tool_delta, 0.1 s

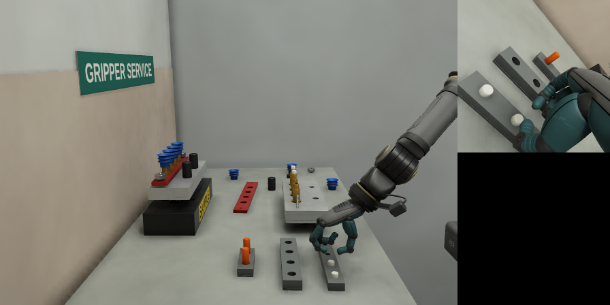R 193 375 817, -8 100 1, -99 -8 9, 9, tips 15 24 90, 15 55 91, 5 36 62. Base. Camera 413, -1 20 98, 100 3 0

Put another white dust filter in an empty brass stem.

R500502513t500500500i500500500m500500500 B500500500
